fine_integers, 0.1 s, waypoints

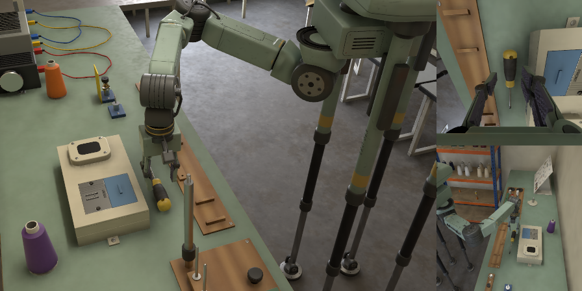R 643 176 880, 1 -6 -100, 99 17 0, 48. Base. Camera 668 1017 1626, -15 -78 -61, -99 16 4
64336,17599,87967,19898,23633,-617,4801,0,0,0

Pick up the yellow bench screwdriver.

64337,17618,87845,19875,23678,-615,4801,28,36,3
